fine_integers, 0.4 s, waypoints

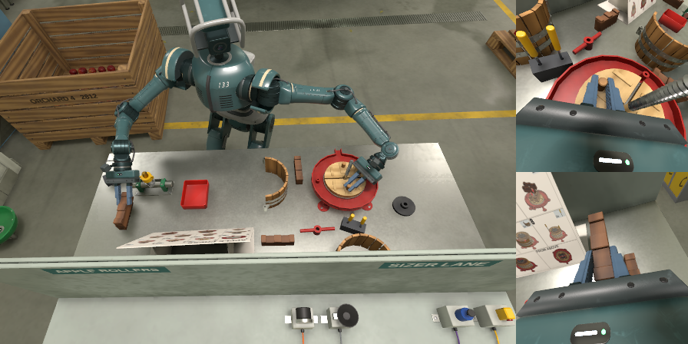R 662 -120 166, 75 34 -57, 41 -91 0, 30. L 231 653 105, 70 -47 -53, -56 -83 0, 15. Base. Camera 892 594 1116, -48 -26 -84, -41 91 -5
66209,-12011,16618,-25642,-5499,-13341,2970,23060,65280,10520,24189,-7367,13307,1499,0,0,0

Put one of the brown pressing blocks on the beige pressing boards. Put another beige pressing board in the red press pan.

66193,-12021,16636,-25630,-5495,-13358,0,22868,65318,10448,24098,-7387,13223,0,0,-3,1
